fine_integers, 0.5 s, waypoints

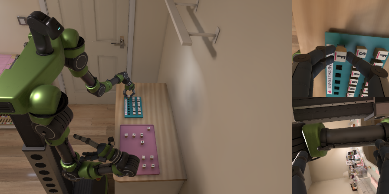R 176 -248 582, -95 29 -11, 10 -4 -99, 126, tips 0 -75 146, 12 74 147, -12 74 147. L 417 629 59, -4 -1 -100, 100 1 -4, 17, tips 0 17 145, 12 -17 146, -12 -17 147. Base. Camera 348 -781 1410, 12 71 -69, 99 -7 10
17635,-24830,58191,-14285,-10490,9476,12610,0,-7484,14559,1152,7362,14674,-1151,7362,14674,41748,62878,5919,-22007,-22130,618,1685,0,1709,14492,1151,-1690,14628,-1152,-1682,14651,0,0,0

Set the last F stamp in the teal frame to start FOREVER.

17623,-24903,58178,-14277,-10499,9474,12610,0,-7483,14560,1151,7360,14675,-1151,7360,14675,41800,62822,5758,-22016,-22098,530,228,0,650,14107,1152,-788,14340,-1151,-661,14310,1,1,-1
